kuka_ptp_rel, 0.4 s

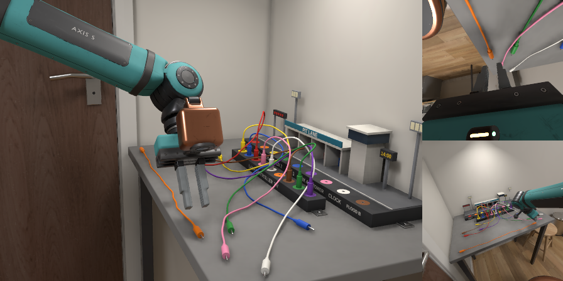R joints -3 -14 128 -39 72 108, 485 -109 58, 1 -60 -80, 100 1 0, 19. Camera 292 -757 342, 31 92 -25, 95 -32 1

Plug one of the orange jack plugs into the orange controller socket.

PTP_REL {A1 -3.93, A2 3.03, A3 3.89, A4 -11.86, A5 2.87, A6 10.70}
